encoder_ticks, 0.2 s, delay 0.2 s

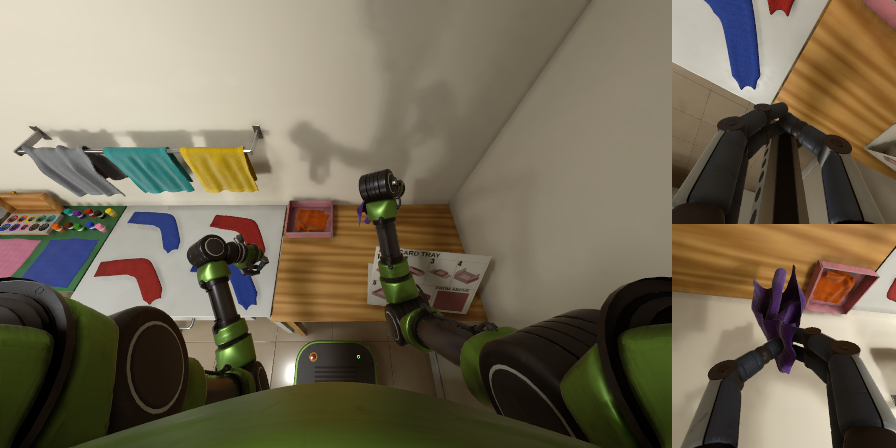R joints -16 14 116 -41 -98 -95, 603 -147 408, 48 13 -87, -25 97 0, 1, tips 0 -7 142, 12 10 145, -12 11 145. L joints 23 -11 122 41 -103 103, 397 276 262, 5 3 -100, 42 -91 -1, 0, tips 0 3 144, 12 -4 146, -12 -5 146. Torso joints 808. Base. Head 0 57. Camera 100 -5 1020, 54 0 -84, 0 -100 0
1861,2204,3364,1576,930,970,1,0,-7,142,12,10,145,-12,11,145,2309,1926,3437,2514,878,3222,0,0,3,144,12,-4,146,-12,-5,146,808,0,0,2048,2048,2701

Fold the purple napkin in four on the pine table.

1856,2200,3372,1574,926,970,0,0,6,135,12,-2,140,-12,-2,141,2315,1922,3442,2515,875,3219,0,0,3,144,12,-2,145,-12,-3,146,808,-14,74,2047,2048,2701
